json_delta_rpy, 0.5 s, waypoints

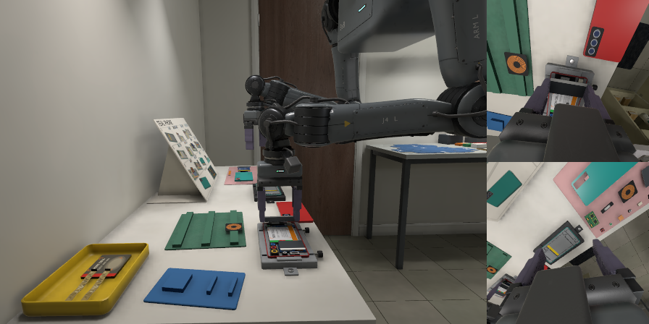R 329 -250 163, 0 0 -100, -50 -87 0, 94. L 300 162 45, 0 0 -100, -100 0 0, 67. Base. Camera 377 775 273, 0 -99 -17, -100 0 -3

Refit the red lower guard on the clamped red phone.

{"right": {"position": {"x": 0.0, "y": -0.2, "z": 0.0}}, "left": {"position": {"x": -0.7, "y": -1.3, "z": -12.7}, "rotation": {"roll": 0.3, "pitch": -0.3, "yaw": -0.5}, "grip": 0.87}}
